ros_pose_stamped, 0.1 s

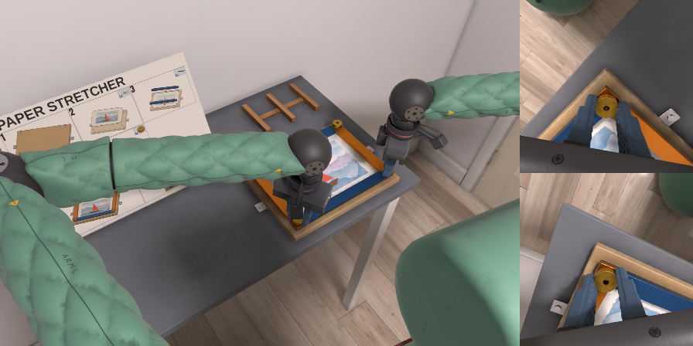R 545 -356 847, 0 0 -100, -70 71 0, 23. L 515 -88 848, 0 0 -100, 80 60 1, 24. Base. Camera 69 242 1640, 57 -30 -76, -46 -89 1
right_pose: {position: {x: 0.5449, y: -0.3560, z: 0.8473}, orientation: {x: 0.379, y: -0.925, z: 0.000, w: 0.000}}
right_gripper: {position: 0.0232}
left_pose: {position: {x: 0.5154, y: -0.0884, z: 0.8482}, orientation: {x: 0.448, y: 0.894, z: 0.002, w: 0.002}}
left_gripper: {position: 0.0237}
base: {forward: 0.0000, left: 0.0000, turn_left: 0.000}

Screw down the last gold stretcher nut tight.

right_pose: {position: {x: 0.5448, y: -0.3558, z: 0.8475}, orientation: {x: 0.379, y: -0.925, z: 0.001, w: 0.000}}
right_gripper: {position: 0.0002}
left_pose: {position: {x: 0.5152, y: -0.0877, z: 0.8489}, orientation: {x: 0.654, y: 0.756, z: 0.004, w: -0.002}}
left_gripper: {position: 0.0002}
base: {forward: 0.0000, left: 0.0000, turn_left: -0.001}
